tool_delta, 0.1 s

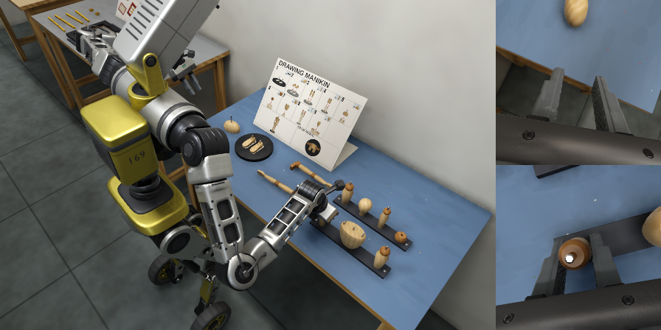R 233 917 659, 35 89 29, 65 0 -76, 25. L -235 824 1242, 48 82 -32, -56 1 -83, 31. Base. Camera 979, -1 72 70, 100 1 0

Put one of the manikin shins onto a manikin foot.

R502500496500500500475 B500500500
